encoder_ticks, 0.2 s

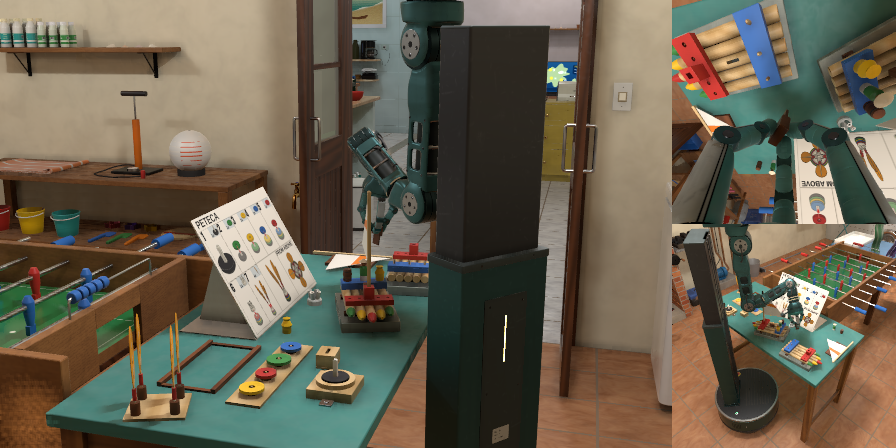R joints 0 -5 125 -41 -105 -105, 371 -67 175, 17 1 -99, -3 100 1, 10, tips 0 -18 153, 10 6 150, -9 5 150. Torso joints 828. Base. Camera -1272 1100 668, 82 -52 -23, -54 -84 -1
2047,1995,3474,1582,851,857,10,0,-18,153,10,6,150,-9,5,150,828,0,0,2048

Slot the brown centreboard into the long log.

2119,2036,3362,1541,839,950,0,0,-7,148,3,1,147,-2,1,146,828,0,0,2048
